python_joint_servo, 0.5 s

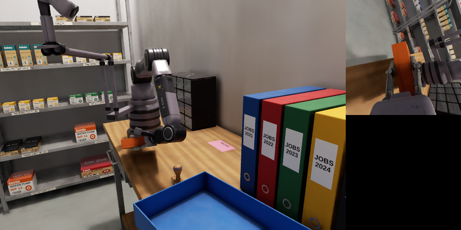R joints 51 72 77 -33 95 -93, 148 -356 129, -90 24 -35, -26 34 90, 33. Camera 587 -1050 455, -36 89 -27, 93 36 -5
arm.servo_j([0.889, 1.254, 1.350, -0.583, 1.659, -1.615])
arm.gripper.move(0.033)

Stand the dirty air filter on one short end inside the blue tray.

arm.servo_j([0.839, 1.095, 1.293, -0.631, 1.576, -1.791])
arm.gripper.move(0.000)
